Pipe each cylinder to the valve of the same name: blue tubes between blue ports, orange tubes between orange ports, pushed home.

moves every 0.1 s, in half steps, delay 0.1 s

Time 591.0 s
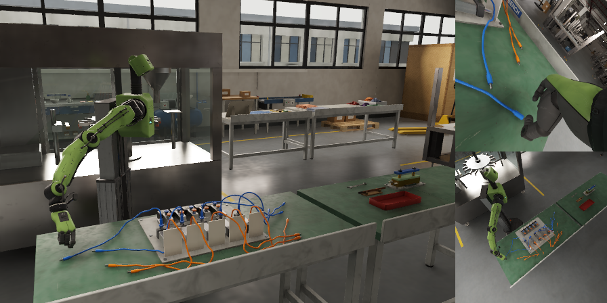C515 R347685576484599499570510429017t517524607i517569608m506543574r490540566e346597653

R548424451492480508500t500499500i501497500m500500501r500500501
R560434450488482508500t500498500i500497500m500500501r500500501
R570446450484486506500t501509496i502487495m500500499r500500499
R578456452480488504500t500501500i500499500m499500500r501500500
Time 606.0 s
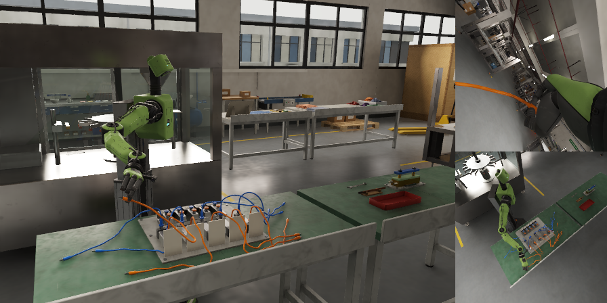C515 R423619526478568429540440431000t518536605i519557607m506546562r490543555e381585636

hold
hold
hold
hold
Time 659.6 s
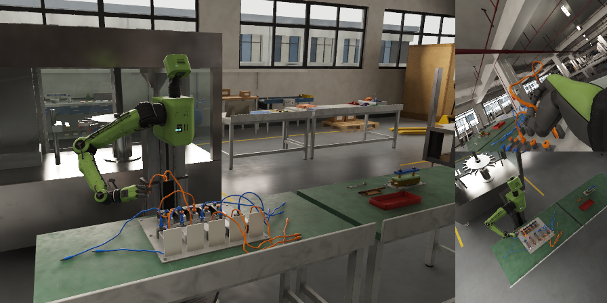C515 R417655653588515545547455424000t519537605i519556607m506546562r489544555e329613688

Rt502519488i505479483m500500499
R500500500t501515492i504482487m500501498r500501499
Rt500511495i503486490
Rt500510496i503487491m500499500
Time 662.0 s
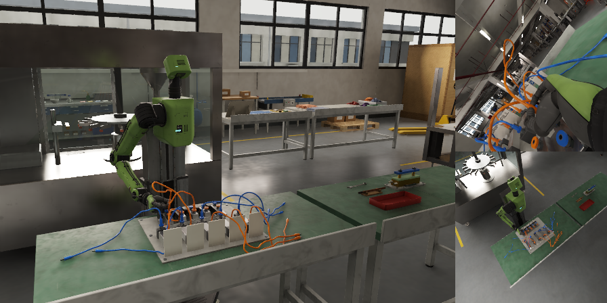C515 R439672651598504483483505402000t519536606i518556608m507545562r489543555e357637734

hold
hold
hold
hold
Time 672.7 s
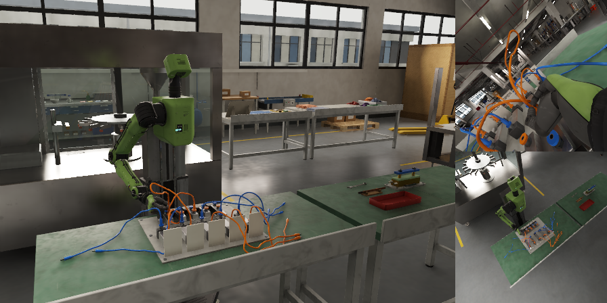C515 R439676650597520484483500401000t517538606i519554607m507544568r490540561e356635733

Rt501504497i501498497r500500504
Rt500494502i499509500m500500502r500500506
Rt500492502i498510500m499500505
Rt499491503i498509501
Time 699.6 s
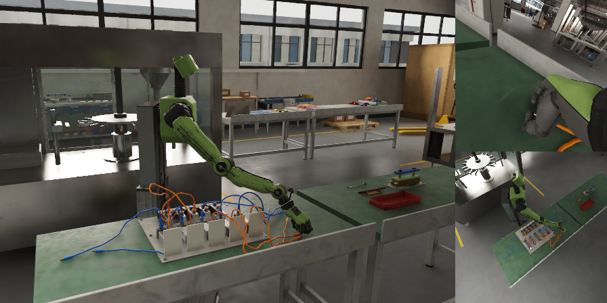C515 R593699636516597518567503426009t518529606i518564608m506543574r490540566e502627667

R497512501501500498500
R500506500
R494504495
R487500490499502502500
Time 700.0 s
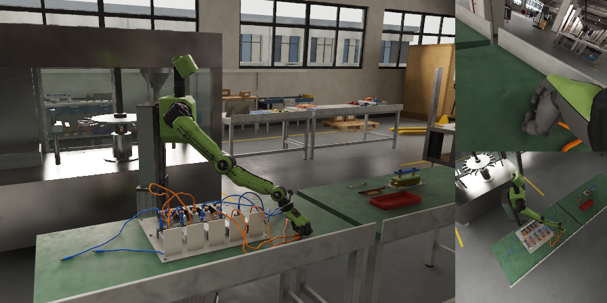C515 R593701636517597518567502426009t518529606i518564608m506543574r490540566e503626667

R482500487499502502500
R482500487497502501500
R483500488
R485500489498502504500
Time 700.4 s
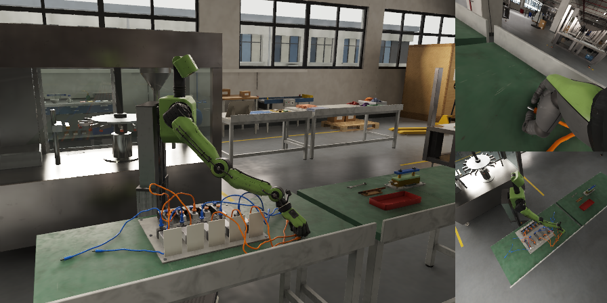C515 R589701633516597516566502425009t518529606i518564608m506543574r490540566e497631665

R485500489498502504500
R483500488
R483500488497502501500
R485500489
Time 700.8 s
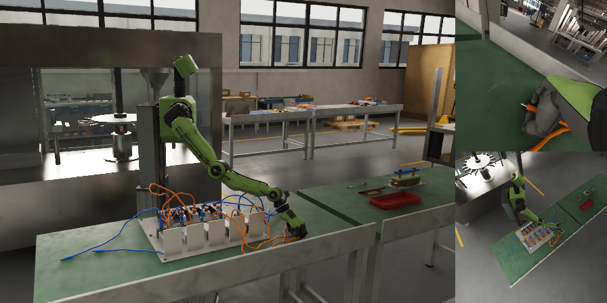C515 R585701631515598515565502424009t518529606i518564608m506543574r490540566e495633664

R492502494
R496504498499500502500
R498504499
Ri499500501
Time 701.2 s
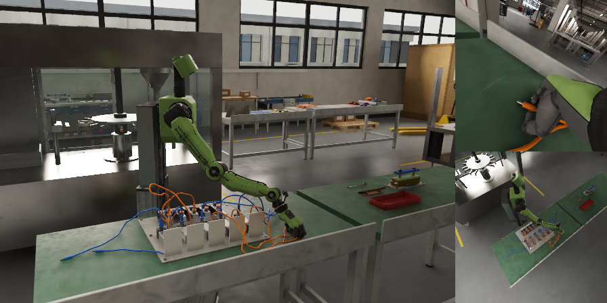C515 R584701630514598514565502424009t518529606i518564607m506543574r490540566e493634664

hold
hold
hold
hold
R503506503500500500500
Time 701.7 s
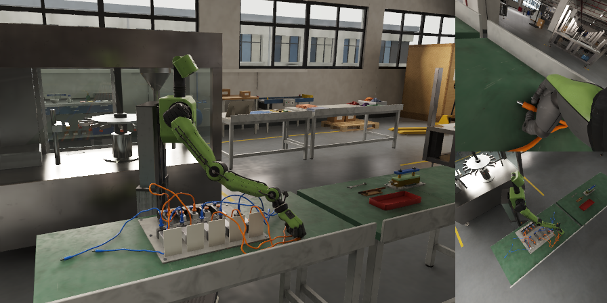C515 R584701629514598514565502424009t518530606i518564608m506543574r490540566e493634664

R505506504
R496506498
R486504492499502502500
R493504497
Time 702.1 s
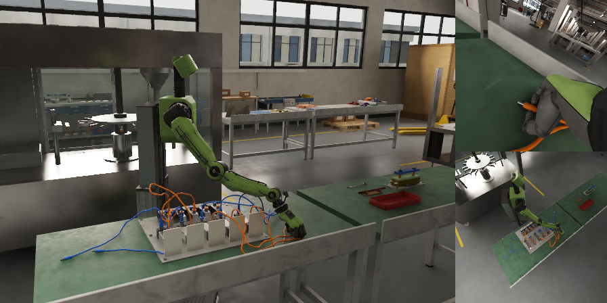C515 R584701629514598514565501424009t518530606i518564608m506543574r490540566e492635663

R506504505502500501500
Ri499501500
R501502503
hold
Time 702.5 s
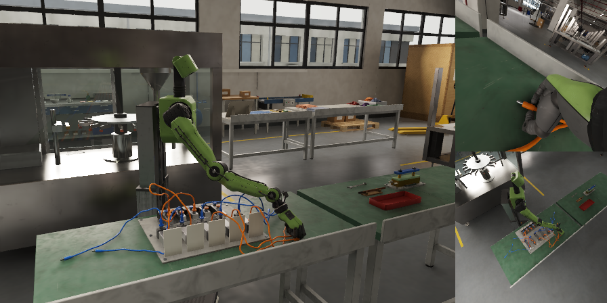C515 R584702629514598514565502424009t518530606i518564608m506543574r490540566e494634664

hold
hold
hold
hold
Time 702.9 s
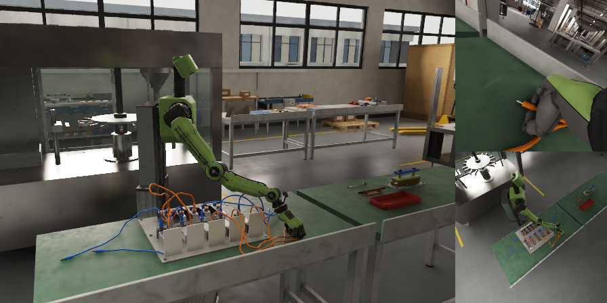C515 R584702629514598514565502424009t518530606i517565608m506543574r490540566e493634664

R500502500
hold
hold
hold
Ri500499500r501500500
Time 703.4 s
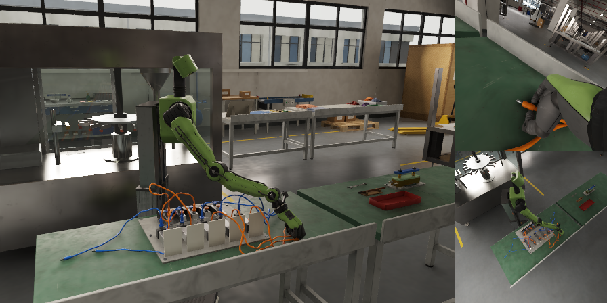C515 R584702629514598514565502424009t518530606i517565608m506543574r490540566e493634664

hold
hold
hold
hold
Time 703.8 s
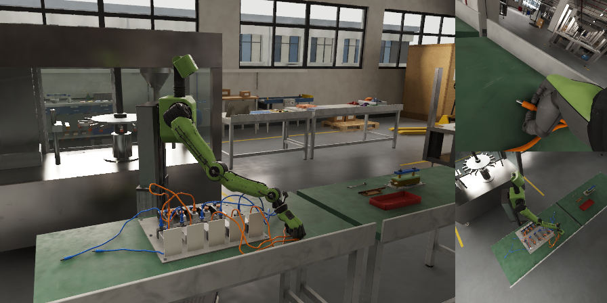C515 R584702629514598514565502424009t518530606i518564608m506543574r491540566e493634664

Rt500501500i500498500r499500500
Rt500505500i501495500
hold
Ri501495500
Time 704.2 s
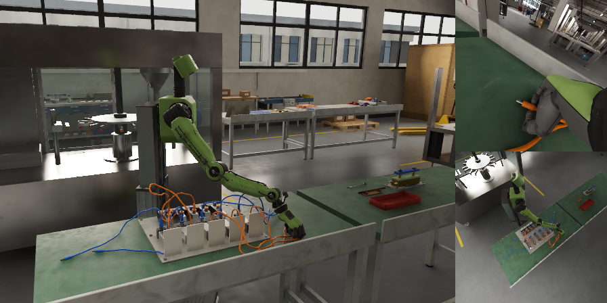C515 R584702629514598514565502424007t518531606i518562608m506543574r490540566e493634664

Ri500495500
Ri499500500
Rt500505497i501493496m500500499r500500499
Rt502517489i504484488m500500497r500500497
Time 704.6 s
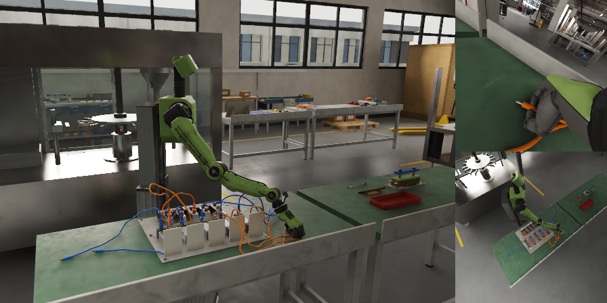C515 R584702629514598514565502424002t518534606i518558608m506543574r490540566e493634664

Rt504525482i506476481
Rt504525482m500500497r500500497
Rt504526482i506476482m500500497r500500497
Rm500500497
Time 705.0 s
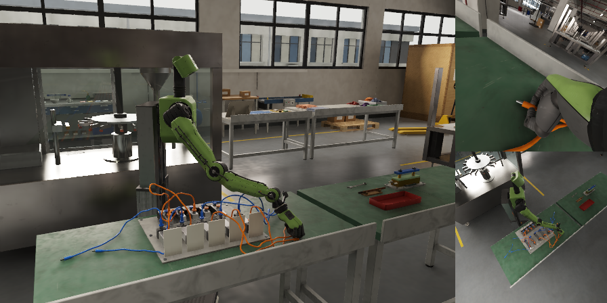C515 R584702629514598514565502424000t518536604i519556606m507543571r490540563e493634664

Ri506475481m500500497r500500497
Rm500500497r500501497
hold
Rm500500497r500501498
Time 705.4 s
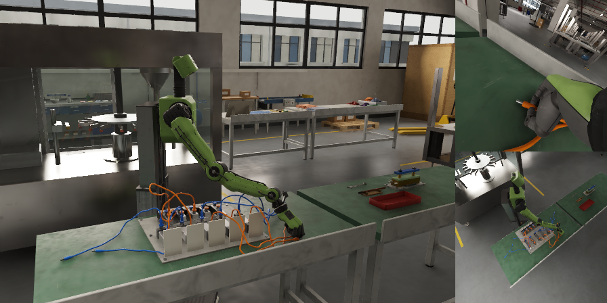C515 R584702629514598514565502424000t518537605i519557607m507543566r490541559e493634664

hold
Rm500501498r500501498
hold
Rt502516490i503483490
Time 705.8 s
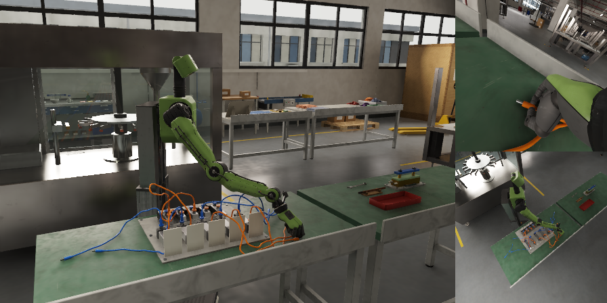C515 R584702629514598514565502424000t518537605i519557607m507544563r490542556e493634664

Rt500503499i500496499m500499501r500499501
Rt500499500i500501500
Rt500498499i499502499
Rt501497500i500503499
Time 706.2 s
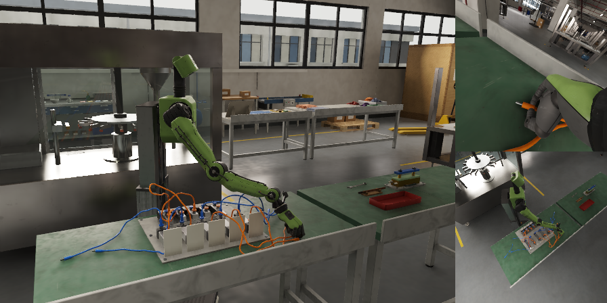C515 R584702629514598514565502424000t517535606i518558608m507543564r490541557e493634664

Rt501497500i500503500
Rt500497500i499503500
Rt500499499i500503500
hold
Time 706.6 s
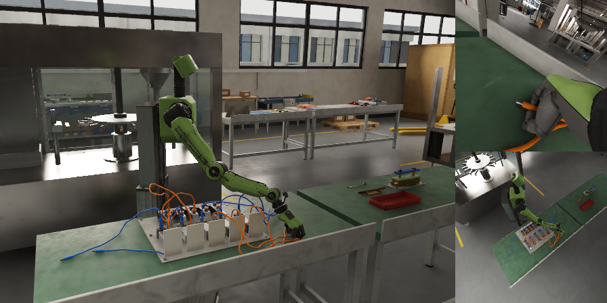C515 R584702629514598514565502424005t518531605i518561607m507543564r490541557e493634664

R502498501i500502501
hold
R500498500
Ri499500500
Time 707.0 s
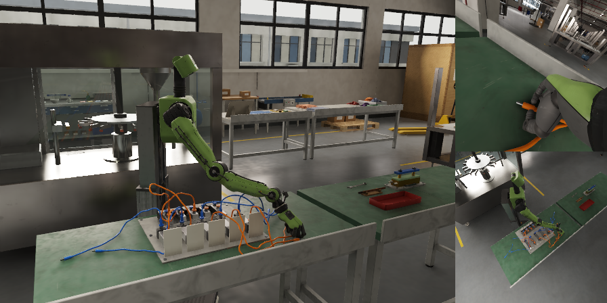C515 R584702629514598514565502424006t518532605i518563607m507543564r490541557e493634664

hold
R500500500i500499500
hold
hold
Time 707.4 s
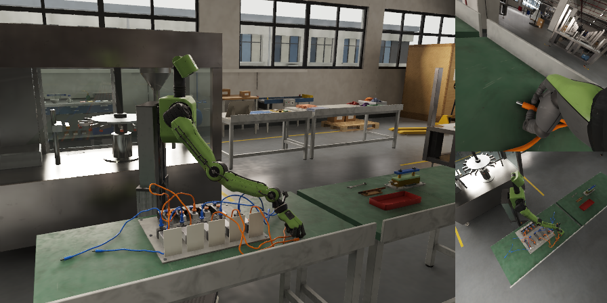C515 R584701629514598514564502424006t518532605i518562607m507543564r490541557e493634664

hold
Rt499503502i500496501m500500510r500499509
hold
Rt500503501i501495500
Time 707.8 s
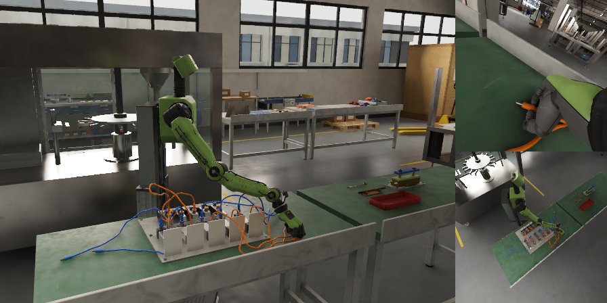C515 R584701629514598514564502424003t517533606i518560608m507542570r490540562e493634664

Rt500503500i501494500
Rt501503498i501495497
Rt502515491i503485490m500500498r500500497
Rt504525482i506478481m500500497
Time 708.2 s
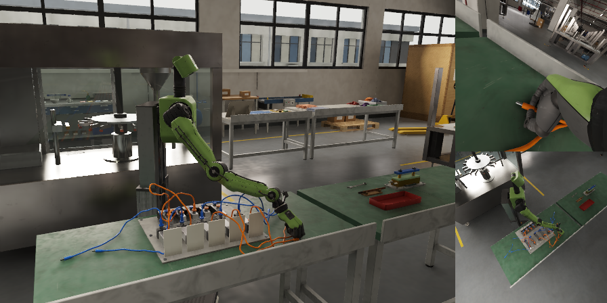C515 R584701629514598514564502424000t518535606i519556607m507543574r490540565e493634664

Rt504527480i506476480m500500497r500500497
Rt504528480i506474479m500500497r500500497
Rt503524483i505477482m500500497
Rt503520486i505479485m500500497r500500497
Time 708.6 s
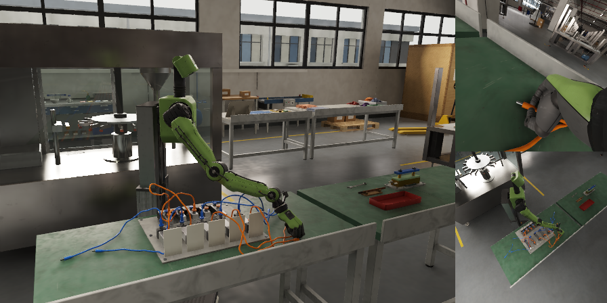C515 R584701629514598514564502424000t518537606i519557608m507543570r490540561e493634664

Rt502516490i504482488m500500497r500501497
Rt501512492i503486491m500500497
Rm500500497r500501497
hold
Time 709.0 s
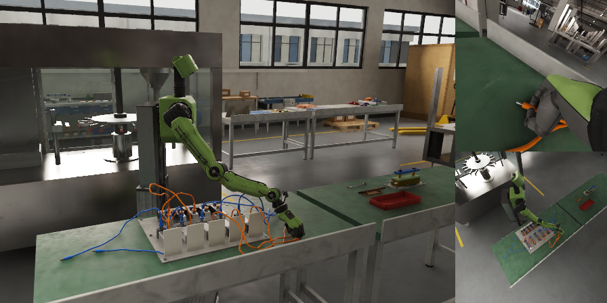C515 R584701629514598514564502424000t518536606i519556608m507543566r490541558e493634664

Rm500501497r500501498
R500496500
R500482500
R501464498497500501500
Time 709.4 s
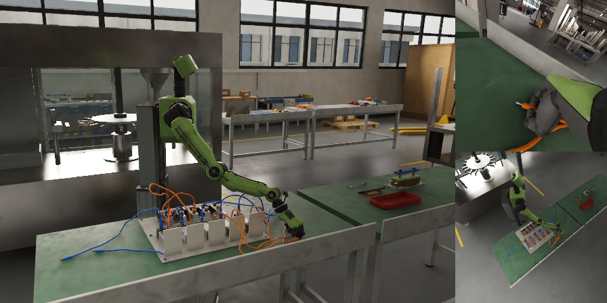C515 R584701629514598514564502424000t518536606i519556608m507544563r490542556e493634664

R505436494494496504500
R509414489491492509500
R512402483490490513500
R513400482488486512500
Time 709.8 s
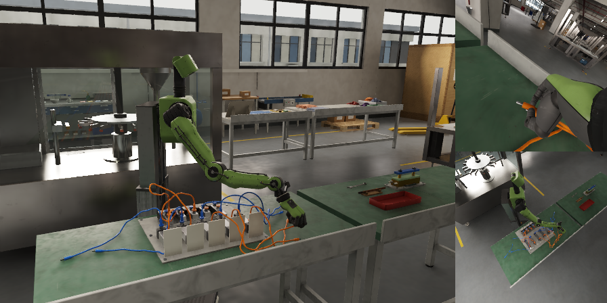C515 R585686627509599510567501426000t518536606i519556608m507544563r490542556e492634662

R511400481486486511500
R507400479487486510500
R506398481488486508500
R504398482486486507500
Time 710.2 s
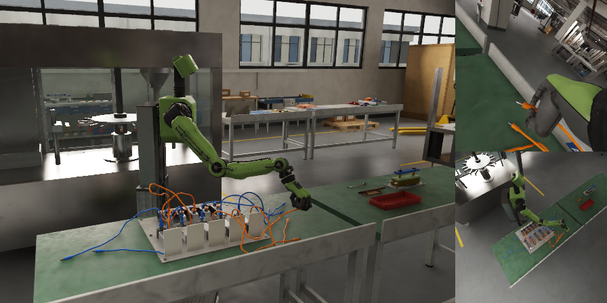C515 R587661622500600499575499434000t518536606i519556608m507544563r490542556e498626658

R502400481485486504500
R502402481485486500500
R500400480482486496500
R496400479481486494500
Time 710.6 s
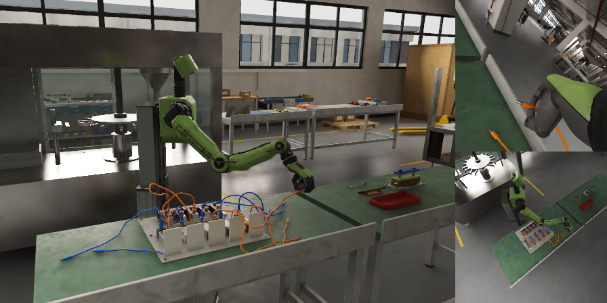C515 R587641618500599488581494442000t518536606i519556608m507544563r490542556e500622655

R495402478479486493500
R492402479477488492500
R491412481478490490500
R492426483480490491500
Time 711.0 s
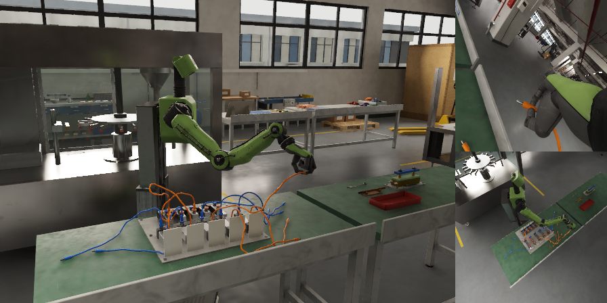C515 R586618612509595471586478454000t518536605i519556608m507544563r490542556e500617650

R494442489484492493500
R496460494489496495500t502516491i504484489m500501500r500501500
R497480497495498498500m500501499r500501499
Rt501513493i503487491
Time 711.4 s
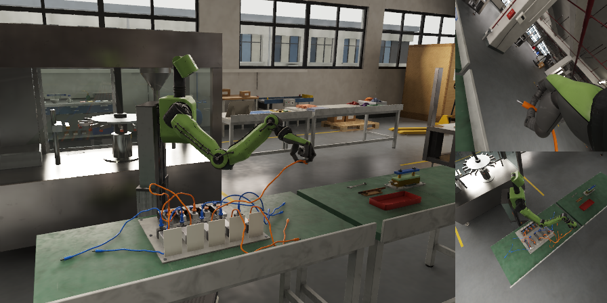C515 R585608610514592463587471460000t518536606i519556608m507545563r490543556e500615648

hold
hold
hold
hold
B500500494
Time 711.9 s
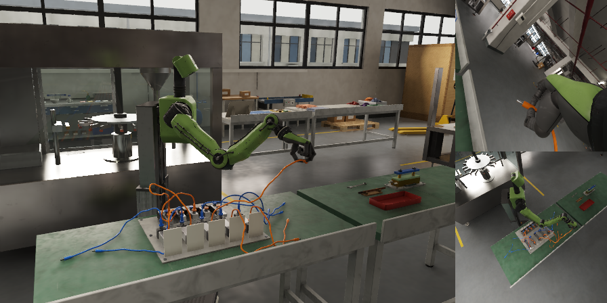C515 R585608610514592463587471460000t518536606i519556608m507545562r490543555e500615648

B500500484
B500500472
R497500497 B500500461
B500500451
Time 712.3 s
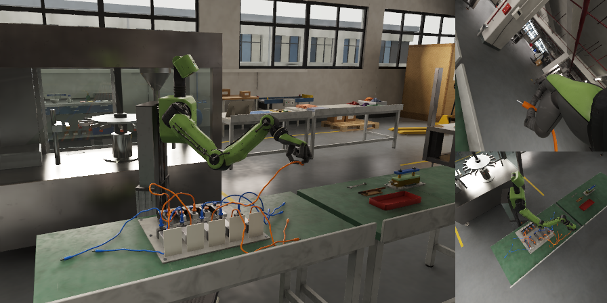C515 R574608598511592462583471453000t518536606i519556608m507545562r490543555e493615643

B500500443
R498498499 B500500436
B500500431
B500500426
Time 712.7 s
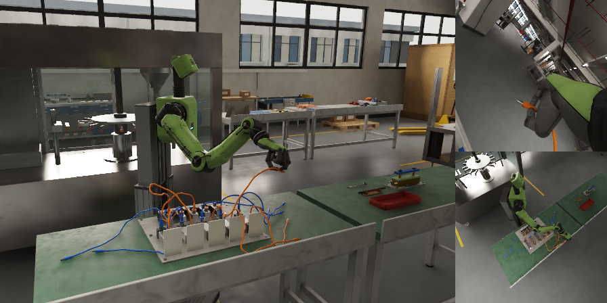C515 R549608576504592461574471440000t518536606i519556608m507545562r490543555e479615635

R497500501500500500500 B500500423
B500500423
B500500424
B500500426
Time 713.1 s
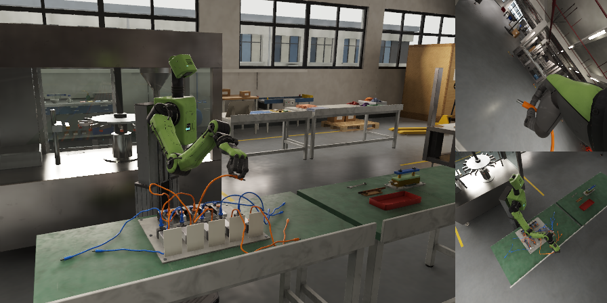C515 R508608552495592461558471424000t518536606i519556608m507545562r490543555e454615626

B500500430
B500500436
B500500443
R502498501 B500500452
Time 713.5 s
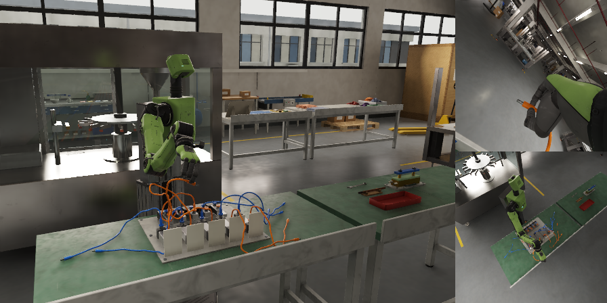C515 R467608540487592463541471414000t518536606i519556608m507545562r490543555e429615623

B500500461
R504500502 B500500472
B500500483
R504500502 B499500494
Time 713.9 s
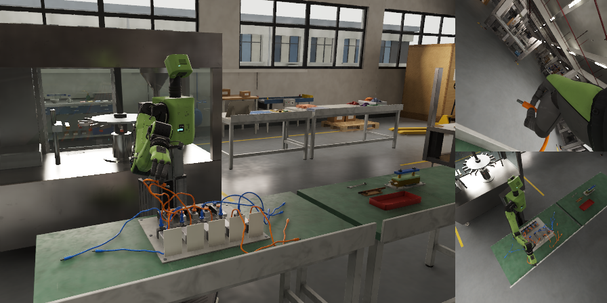C515 R445608537483592464531471410000t518536606i519556608m507545562r490543555e414615624

B493500499
B481500501
Rt501514492i503485490m500500501r500500501 B469500501
R491492509498500499500t501517490i504483488 B458500500
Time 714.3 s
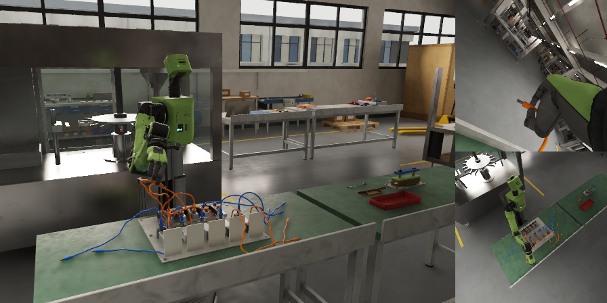C515 R442609542483592465532471410000t518536606i519556608m507545562r490543555e409615630

Rt502520488i505480485 B449500500
Rt502523486i505478483 B442500500
Rt501519489i504481486m500500499r500500499 B438500500
Rt501514492i504485490 B437500499
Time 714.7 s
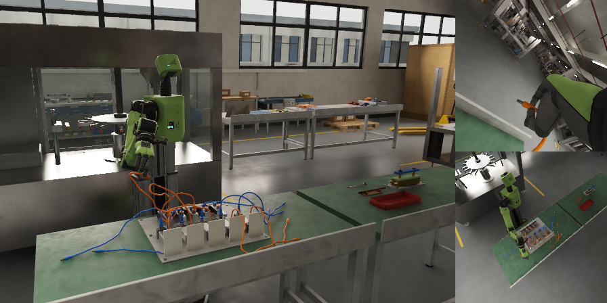C515 R426608562483592464531471410000t518536606i519556608m507545563r490543556e394615649

Rt501512494i503486491 B438500500
B442500500
B447500500
B456500499
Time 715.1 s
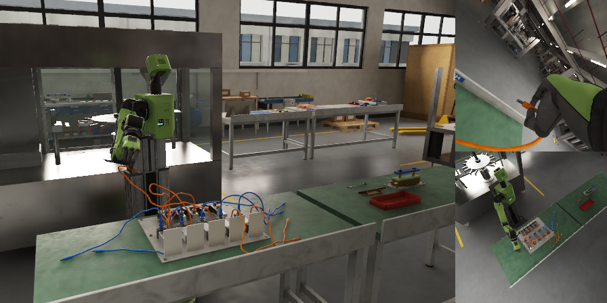C515 R411608581483592464531470410000t518536606i519556608m507545562r490543555e381615665

B466500500
B478500500
R505504494 B490500500
B498500506
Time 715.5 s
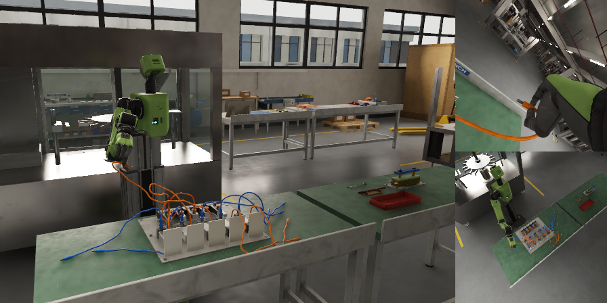C515 R402608591483592464531470410000t518536606i519556608m507545562r490543555e371616678

B501500519
B500500535
R503498503 B500500548
R502496505 B500500558
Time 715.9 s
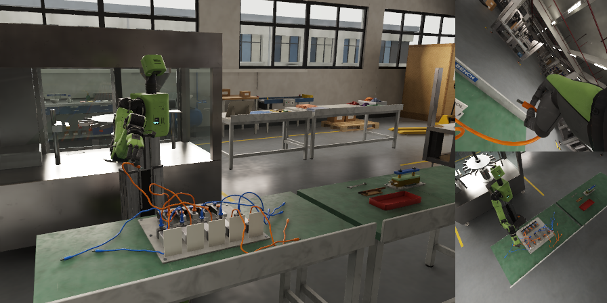C515 R422608593487592463540471413000t518536606i519556608m507545562r490543555e382615677

R503498503 B500500566
B500500570
B500500570
B500500566
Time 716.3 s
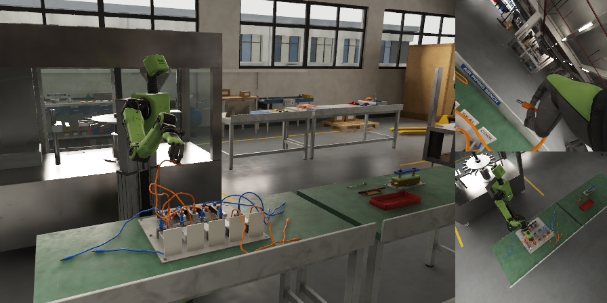C515 R462608604495592461557471423000t518536606i519556608m507545562r490543555e406615679

R499498502500500500500 B500500560
B500500549
B500500536
R498500499 B500500522
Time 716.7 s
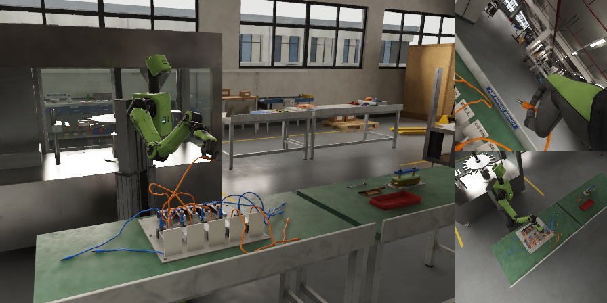C515 R489608618500592460567471432000t518536606i519556608m507545562r490543555e420615682

R496500498
R496498498
hold
hold
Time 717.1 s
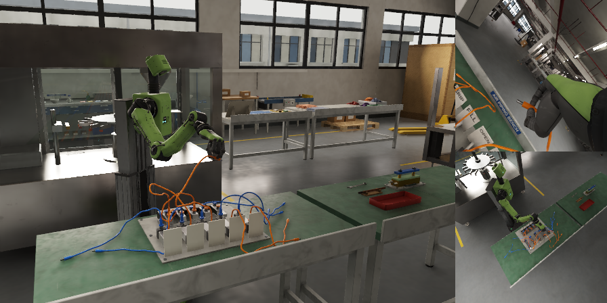C515 R492608620501592460569471434000t518536606i519556608m507545562r490543555e424615683

hold
hold
hold
hold
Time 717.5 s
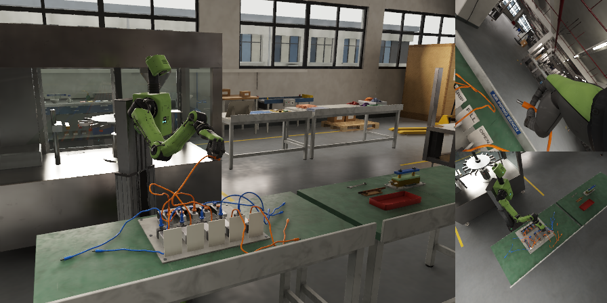C515 R492608620501592460569471434000t518536606i519556608m507545562r490543555e424615683

hold
R500500504
R507508523497494501500
R516516547493486501500
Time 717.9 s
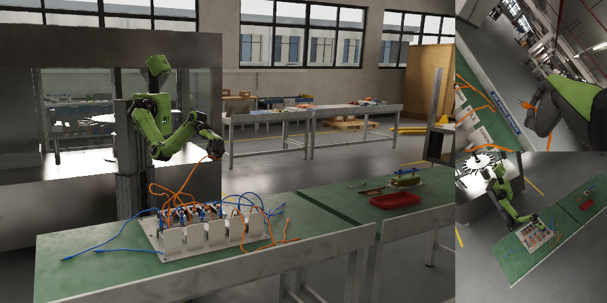C515 R493609622502592460570470435000t518536606i519556608m507545562r490543555e424617684

R525524572488478501500
R527530591487472501500
R525538596485470500500
R519544596483468499500t501516491i504484488m500500501r500500501
